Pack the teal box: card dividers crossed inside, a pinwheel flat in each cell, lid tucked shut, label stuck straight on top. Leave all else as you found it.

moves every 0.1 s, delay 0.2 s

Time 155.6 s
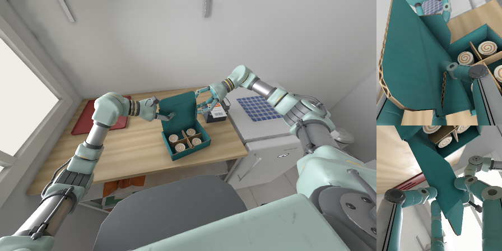C548 R512599368417547470478423440030t500487641i532516647m481504642e600576326 L485599358581546536540501409001t500510643i504495641m492495643e410610283 E485548

R509498503t500480504i502503500m489514504
R510498503m490511503 Li497505498m506504497
R511498503i501504501m495505501 Lt500496498i499503499m504503498
R512498505m499502500 Lt500499500i502502501m501501500
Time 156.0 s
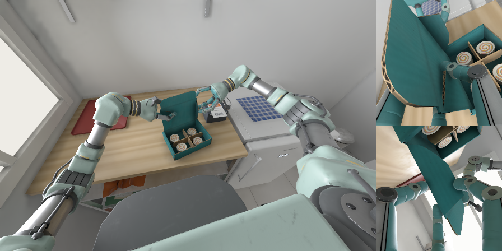C548 R514599369417546469479422441050t500468646i531516646m472514646e599576326 L485599358581545536540501408001t500510644i504495642m492495643e410610283 E485548

R514498506t500502500i499502500m502499500 Li503501501m500500501
R512498505t500505500i495498500m505497500 L500499499500501500500t500499500i503501501
R510499503i495497500 L500499499500502500500t500499500i503500502m499500501
R508499500t500504500i496497500m504498500 L502498500500504500500i502500501m499500500
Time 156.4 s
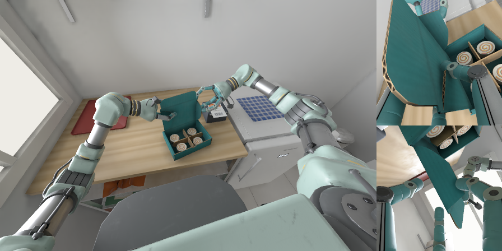C548 R518599371417546469479422441059t500464647i532519647m468519647e600575326 L485599358581545536540501409002t500511645i505495643m492495644e410610284 E485548

R509499499t500503499i496497498m504498498 L503498501500506500500i502501501
R510499498500502500500t500507498i492495497m509495497 L505498501500507500500t500499500i502501501m499500501
R511499497500503500500t500500501i499499500m501500500 L505498501500508500500t500500501m498499501
R511499495500504500500t500498501m498501501 L505498501500509500500i503500501
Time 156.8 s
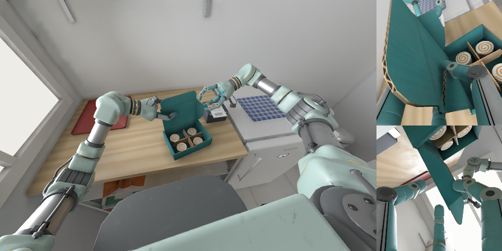C548 R522599372417546469479422441047t500469646i528516647m473516646e601574326 L486599358583546533537501407005t500511646i507494644m491494645e411609285 E485548

R510498494500505500500 L505498501500509500500t500501500
R510498494501506500500 L505499501500509500500i503501501
R509498494501506500500 L506499500500508500500i503501501
R509499495501506500500 L505499500500507500500m499500501
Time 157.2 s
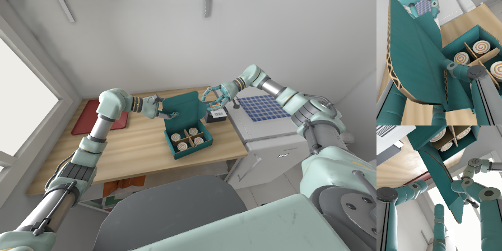C548 R526599372416546472477422442045t500469647i526515646m474515646e605574323 L488599359585546525528501404008t500513647i508493645m489493646e412607288 E485548

R509499495500505500500 L503498500500506500500
R507499495500504500500 L501499500
R506499496500503500500
hold
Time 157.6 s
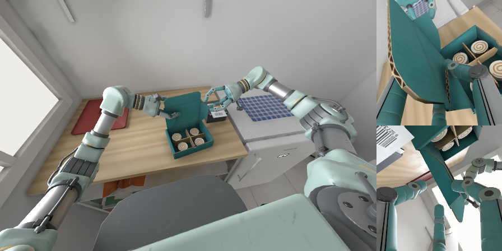C548 R529599371414546478473423443046t500469647i526515646m473516646e610575319 L490599359587546518520501402010t500514647i509493645m488493646e414604290 E485548

hold
R500498498 Li502501501
hold
hold
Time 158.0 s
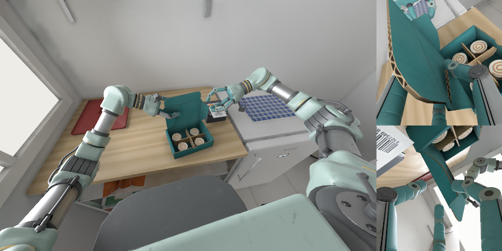C548 R531599370413546481472423443046t500469647i526515646m473516646e612575317 L490599359587546516518501402010t500514647i509493646m488493647e414604291 E485548

hold
hold
hold
R499499500
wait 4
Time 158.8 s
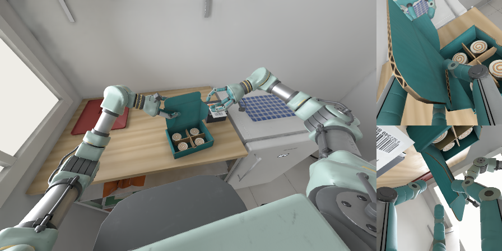C548 R531599370413546481472423443046t500469647i526515646m473516646e612575318 L490599359587546516518501402010t500514646i510492646m488493647e414604291 E485548

Lt500495498i497504498m504503497
Lt500492497i493506496m508505495
Lt500492496i492506495m509505495
Lt500493497i492506495m507505496
Lt500492496i491507494m507505496
L499498498t500491495i490508493m508506495
